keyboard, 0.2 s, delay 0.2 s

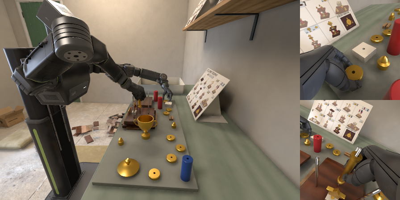R -60 285 730, 7 94 34, 100 -5 -8, 10, tips 12 27 104, 20 50 106, 6 48 105, -9 36 46, -18 35 42. L 131 413 1008, -28 87 -41, -83 0 56, 25, tips 13 -11 104, 13 -60 105, 5 -37 56, -8 -34 50, -18 -33 45. Base. Camera 440, 0 37 93, 100 0 0

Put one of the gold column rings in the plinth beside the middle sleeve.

R> z7 thumb 0 -3 0 index 1 1 0 middle 0 2 0 L> x15 middle 0 -1 -1 ring -1 -1 -2 little 0 -1 -1
